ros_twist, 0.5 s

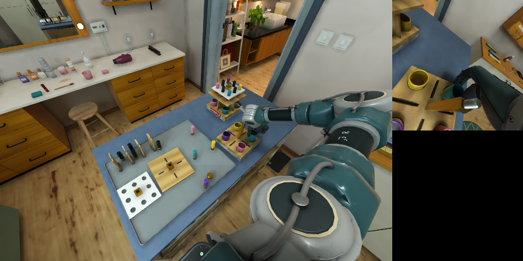R 356 -634 97, 0 1 -100, -13 -99 -1, 37, tips 15 19 124, 24 71 125, 6 73 126, -11 43 56, -22 42 51. Base. Head -39 48. Camera 156 -57 717, 50 -42 -76, -63 -78 1

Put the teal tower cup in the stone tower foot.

twist: {linear: {x: -0.001, y: -0.011, z: -0.004}, angular: {x: 0.00, y: 0.00, z: -0.03}}
gripper: {position: 0.022}
thumb: {thumb_x: 0.000, thumb_y: 0.000, thumb_z: 0.000}
index: {index_x: 0.000, index_y: 0.000, index_z: 0.000}
middle: {middle_x: 0.000, middle_y: 0.000, middle_z: 0.000}
ring: {ring_x: 0.000, ring_y: 0.000, ring_z: 0.000}
little: {little_x: 0.000, little_y: 0.000, little_z: 0.000}
cmd_vel: {linear: {x: 0.000, y: 0.000}, angular: {z: 0.000}}
head: {pan: 0.00, tilt: 0.00}
